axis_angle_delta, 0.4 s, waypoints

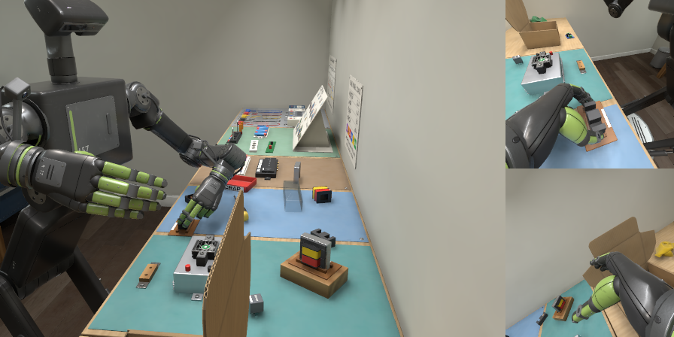R 476 -307 335, 43 80 -41, 90 -42 11, 96, tips 15 -12 123, 21 106 124, 4 106 125, -13 107 122, -28 104 102. L 274 131 39, -55 -15 -82, -29 96 2, 59, tips 16 -8 125, 23 -83 125, 6 -83 125, -10 -43 56, -22 -42 51. Base. Camera 853 -764 551, -36 87 -33, 92 38 0

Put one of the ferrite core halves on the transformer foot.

right position: 0.0 0.0 0.0; rotation: -0.72 -0.69 -0.08 0.1
left position: 0.0 0.0 -0.2; gripper: 4.4; thumb: 0.2 -3.0 -0.5; index: -0.1 1.6 -0.2; middle: 0.0 1.5 -0.3; ring: 0.0 0.1 0.0; little: 0.0 0.0 0.0
base: 0.0 0.0 0.0
